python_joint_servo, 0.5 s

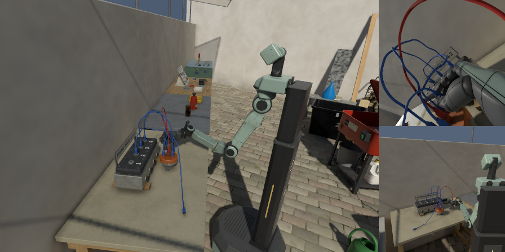R joints -16 16 95 80 -66 21, 549 391 171, -46 89 -4, 89 46 3, 10, tips 19 39 149, 31 68 150, 8 69 150, -14 52 68. Torso joints 593. Base. Camera -307 1398 870, 51 -76 -40, -82 -57 4
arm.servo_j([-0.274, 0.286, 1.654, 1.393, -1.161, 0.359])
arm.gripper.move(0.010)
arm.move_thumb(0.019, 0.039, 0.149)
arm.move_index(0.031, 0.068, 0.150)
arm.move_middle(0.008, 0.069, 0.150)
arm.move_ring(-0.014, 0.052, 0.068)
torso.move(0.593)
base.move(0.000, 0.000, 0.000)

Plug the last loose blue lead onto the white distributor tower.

arm.servo_j([-0.292, 0.285, 1.596, 1.416, -1.127, 0.328])
arm.gripper.move(0.000)
arm.move_thumb(0.022, 0.059, 0.143)
arm.move_index(0.029, 0.057, 0.146)
arm.move_middle(0.007, 0.061, 0.146)
